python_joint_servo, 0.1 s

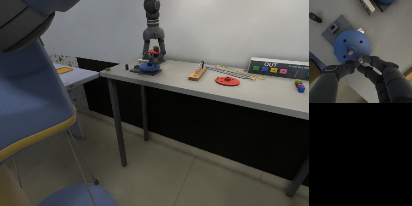R joints 123 20 -119 117 -61 15 -146, 672 -12 924, 9 2 -100, 86 -50 6, 0, tips 0 -13 176, 15 14 178, -15 1 175. Torso joints 572. Base. Camera 34 -637 1152, 62 62 -48, 70 -71 -2
arm.servo_j([2.149, 0.354, -2.081, 2.042, -1.057, 0.260, -2.542])
arm.gripper.move(0.000)
arm.move_thumb(0.000, -0.013, 0.176)
arm.move_index(0.015, 0.014, 0.178)
arm.move_middle(-0.015, 0.001, 0.175)
torso.move(0.572)
base.move(0.000, 0.000, 0.000)

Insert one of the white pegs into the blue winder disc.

arm.servo_j([2.143, 0.352, -2.083, 2.041, -1.055, 0.255, -2.543])
arm.move_thumb(0.000, -0.011, 0.175)
arm.move_index(0.015, 0.011, 0.177)
